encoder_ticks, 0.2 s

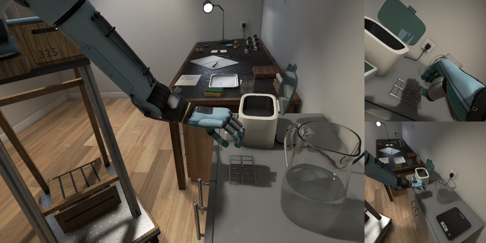R joints -14 71 29 97 -7 -43 -29, 774 409 103, 33 32 -89, 63 63 46, 20, tips 15 29 124, 21 64 125, 4 64 125, -12 64 122, -28 67 109. Torso joints 784. Camera 1120 49 459, -74 45 -50, 56 82 -10
1892,2854,2382,3152,1972,1554,1720,20,15,29,124,21,64,125,4,64,125,-12,64,122,-28,67,109,784

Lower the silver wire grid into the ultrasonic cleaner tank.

1898,2861,2380,3155,1962,1549,1722,20,15,29,124,21,65,125,4,64,125,-12,65,122,-28,67,109,784
